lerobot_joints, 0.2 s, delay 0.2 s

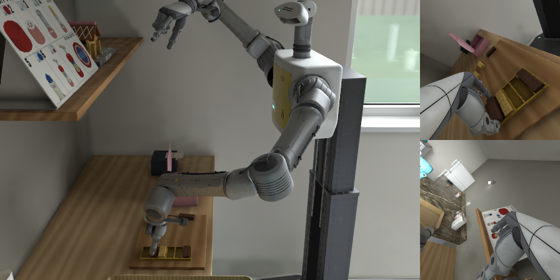R joints 127 53 -82 118 70 -51 59, 558 99 1510, 46 14 -87, 53 75 40, 68, tips 9 -6 134, 17 108 136, 7 47 80, -10 44 72. L joints 45 60 -60 91 102 -53 -80, 628 309 887, 25 3 -97, 17 98 7, 34, tips 13 -16 134, 17 -85 135, 7 -48 68, -11 -47 60. Torso joints 844. Base. Camera 662 1626 1784, -15 -92 -37, -99 17 -1
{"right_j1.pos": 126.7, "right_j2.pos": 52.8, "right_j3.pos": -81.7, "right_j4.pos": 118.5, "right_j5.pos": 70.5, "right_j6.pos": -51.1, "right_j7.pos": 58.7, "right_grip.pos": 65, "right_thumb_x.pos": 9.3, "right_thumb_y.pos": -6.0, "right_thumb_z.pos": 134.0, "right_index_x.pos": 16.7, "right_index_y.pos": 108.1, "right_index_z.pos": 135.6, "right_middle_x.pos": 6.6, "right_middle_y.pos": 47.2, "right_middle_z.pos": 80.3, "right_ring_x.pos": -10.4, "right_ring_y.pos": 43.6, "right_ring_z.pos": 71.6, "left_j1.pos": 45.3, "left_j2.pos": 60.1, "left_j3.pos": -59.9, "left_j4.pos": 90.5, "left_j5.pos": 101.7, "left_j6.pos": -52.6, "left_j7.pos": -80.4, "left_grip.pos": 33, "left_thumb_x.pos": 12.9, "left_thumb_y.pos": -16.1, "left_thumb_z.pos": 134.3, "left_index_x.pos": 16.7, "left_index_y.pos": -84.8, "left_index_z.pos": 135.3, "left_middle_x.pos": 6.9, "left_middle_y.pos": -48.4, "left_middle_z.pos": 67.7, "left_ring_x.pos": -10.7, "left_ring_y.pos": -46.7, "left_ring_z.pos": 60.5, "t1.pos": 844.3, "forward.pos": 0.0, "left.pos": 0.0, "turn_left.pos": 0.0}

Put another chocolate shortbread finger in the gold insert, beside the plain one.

{"right_j1.pos": 126.7, "right_j2.pos": 52.8, "right_j3.pos": -81.7, "right_j4.pos": 118.4, "right_j5.pos": 70.4, "right_j6.pos": -51.1, "right_j7.pos": 58.7, "right_grip.pos": 65, "right_thumb_x.pos": 9.8, "right_thumb_y.pos": -6.1, "right_thumb_z.pos": 134.0, "right_index_x.pos": 16.7, "right_index_y.pos": 108.2, "right_index_z.pos": 135.9, "right_middle_x.pos": 6.4, "right_middle_y.pos": 47.1, "right_middle_z.pos": 80.4, "right_ring_x.pos": -11.1, "right_ring_y.pos": 43.1, "right_ring_z.pos": 72.0, "left_j1.pos": 44.1, "left_j2.pos": 59.3, "left_j3.pos": -57.9, "left_j4.pos": 88.4, "left_j5.pos": 105.3, "left_j6.pos": -53.3, "left_j7.pos": -84.0, "left_grip.pos": 18, "left_thumb_x.pos": 12.9, "left_thumb_y.pos": -27.2, "left_thumb_z.pos": 133.1, "left_index_x.pos": 17.2, "left_index_y.pos": -74.2, "left_index_z.pos": 134.1, "left_middle_x.pos": 6.9, "left_middle_y.pos": -48.4, "left_middle_z.pos": 67.6, "left_ring_x.pos": -10.7, "left_ring_y.pos": -46.8, "left_ring_z.pos": 60.5, "t1.pos": 844.3, "forward.pos": 0.0, "left.pos": 0.0, "turn_left.pos": 0.0}
